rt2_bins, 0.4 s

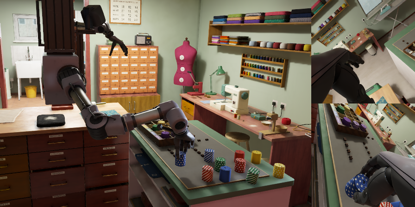R 485 -561 1006, 1 0 -100, 71 71 0, 39, tips 15 20 124, 23 74 125, 5 74 125, -11 40 62, -27 37 56. L 416 414 1378, 0 0 -100, -100 0 0, 96, tips 15 12 123, 26 -105 124, 5 -106 125, -16 -106 122, -40 -102 103. Base. Camera -53 -1673 1545, 34 91 -24, 94 -34 3

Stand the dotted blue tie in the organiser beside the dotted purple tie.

0 154 187 151 127 129 131 195 127 128 128 128 127 128 128 128 128 128 129 125 128 129 126 128 128 128 128 128 128 0 128 128 128 128 128 128 128 128 128 128 128 128 128 128 128 128 128 128
